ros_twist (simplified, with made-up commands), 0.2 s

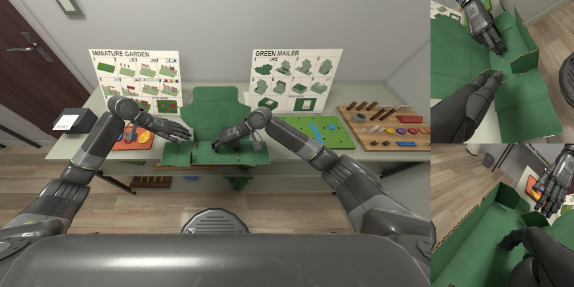R 415 -52 816, 1 1 -100, -1 100 1, 82, tips 15 -1 124, 23 94 126, 6 98 125, -10 41 65, -21 39 58. L 423 215 858, -5 15 -99, -27 95 15, 29, tips 56 -104 74, 27 -143 96, 4 -153 102, -18 -145 96, -40 -123 86. Base. Head 0 55. Camera 76 1 1383, 55 0 -84, 0 -100 0

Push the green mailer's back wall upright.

right_twist: {linear: {x: 0.000, y: 0.000, z: 0.000}, angular: {x: 0.00, y: 0.00, z: 0.00}}
right_gripper: {position: 0.082}
right_thumb: {thumb_x: 0.000, thumb_y: 0.000, thumb_z: 0.000}
right_index: {index_x: 0.000, index_y: 0.000, index_z: 0.000}
right_middle: {middle_x: 0.000, middle_y: 0.000, middle_z: 0.000}
right_ring: {ring_x: 0.000, ring_y: 0.000, ring_z: 0.000}
right_little: {little_x: 0.000, little_y: 0.000, little_z: 0.000}
left_twist: {linear: {x: 0.070, y: 0.123, z: -0.008}, angular: {x: -0.16, y: -0.04, z: -0.04}}
left_gripper: {position: 0.030}
left_thumb: {thumb_x: 0.000, thumb_y: 0.000, thumb_z: 0.000}
left_index: {index_x: 0.000, index_y: 0.000, index_z: 0.000}
left_middle: {middle_x: 0.000, middle_y: 0.000, middle_z: 0.000}
left_ring: {ring_x: 0.000, ring_y: 0.000, ring_z: 0.000}
left_little: {little_x: 0.000, little_y: 0.000, little_z: 0.000}
cmd_vel: {linear: {x: 0.000, y: 0.000}, angular: {z: 0.00}}
head: {pan: 0.00, tilt: 0.00}
